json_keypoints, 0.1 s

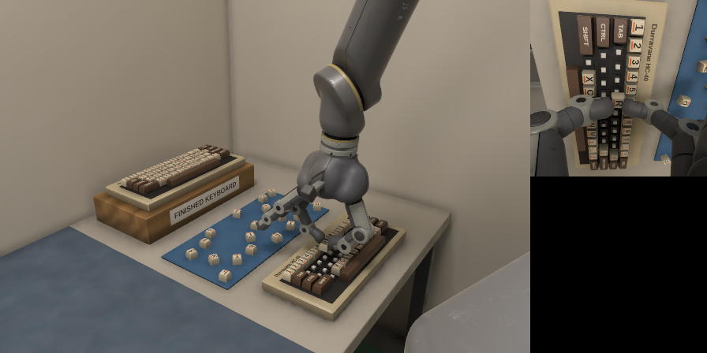R 502 -73 58, 7 3 -100, 94 33 7, 8, tips 0 -18 158, 30 115 165, 0 14 160, -30 115 165. Camera -16 405 497, 76 -51 -41, -56 -83 0
{"arm": {"points": [493.2, -76.4, 177.6, 488.2, -77.7, 56.9, 514.8, -68.5, 59.0], "thumb": [0.0, -17.7, 157.7], "index": [30.3, 114.9, 165.0], "middle": [0.0, 13.8, 160.3], "ring": [-30.3, 114.9, 165.0]}}

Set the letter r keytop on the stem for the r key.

{"arm": {"points": [494.1, -76.1, 174.9, 490.6, -77.0, 54.3, 513.6, -68.9, 56.1], "thumb": [0.0, -16.8, 157.0], "index": [30.3, 114.6, 165.3], "middle": [0.0, 11.7, 158.8], "ring": [-30.3, 114.6, 165.3]}}
